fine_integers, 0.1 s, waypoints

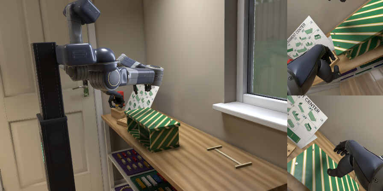R 458 214 1046, 8 1 -100, 99 14 8, 62, tips 15 8 124, 21 85 125, 4 86 125, -13 86 122, -27 88 109. L 331 338 932, 0 0 -100, -100 0 0, 8, tips 18 -30 107, 18 -64 108, 6 -43 74, -10 -40 66, -22 -39 59. Base. Camera -250 -1192 1330, 45 87 -20, 88 -47 -6
45758,21365,104613,20266,23319,938,6247,1486,813,12425,2113,8543,12534,421,8579,12509,-1272,8587,12170,-2731,8812,10918,33138,33789,93174,22193,-22197,-11,844,1781,-3007,10684,1774,-6361,10797,642,-4341,7423,-987,-4040,6603,-2171,-3917,5926,0,0,0

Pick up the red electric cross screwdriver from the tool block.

45703,21522,104586,20255,23336,863,6239,1479,753,12416,2109,8561,12534,417,8561,12506,-1277,8585,12165,-2714,8820,10949,33095,33842,93160,22184,-22273,73,821,1711,-2879,10722,1770,-6319,10791,637,-4318,7391,-997,-3928,6466,-2117,-3806,5812,-842,5033,-98
